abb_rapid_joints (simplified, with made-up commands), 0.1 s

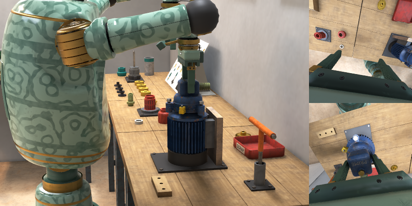R joints 111 14 -98 105 -109 100 -122, 404 -5 250, 0 0 -100, 0 100 0, 68. L joints 142 64 -119 114 150 -115 83, 408 325 344, 0 0 -100, -2 -100 0, 110. Torso joints 323. Base. Camera 56 -1556 582, 15 96 -23, 99 -15 -1
T_ROB_R: MoveAbsJ [110.8,14.2,-97.5,104.8,-109.5,99.9,-121.5], v10, fine, tool0;
T_ROB_R: g_MoveTo 67.5;
T_ROB_L: MoveAbsJ [142.0,64.4,-118.7,114.5,149.7,-115.3,83.5], v10, fine, tool0;
T_ROB_L: g_MoveTo 110.0;
Set_torso [322.8];
Set_base [0.0,0.0,0.0];

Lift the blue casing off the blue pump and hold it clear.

T_ROB_R: MoveAbsJ [110.2,14.2,-97.9,105.1,-110.0,99.2,-121.0], v60, fine, tool0;
Set_base [-0.1,0.0,0.0];
